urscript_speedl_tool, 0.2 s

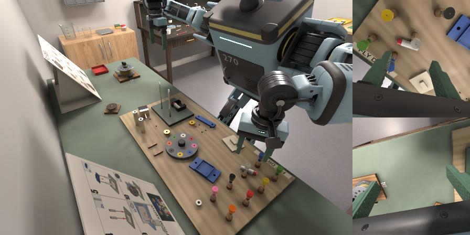R -99 291 925, -1 100 0, 55 0 -83, 110. L 208 423 338, -2 100 0, -92 -1 40, 63. Base. Camera 522, -2 64 77, 100 3 0

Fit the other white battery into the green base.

speedl(in_tool([0.000, 0.000, 0.000, 0.00, 0.00, 0.00]), a=5) # right
rq_move(0) # right
speedl(in_tool([0.013, -0.029, 0.135, 0.04, -0.04, 0.38]), a=5) # left
rq_move(108) # left
set_base([0.000, 0.000, 0.00])
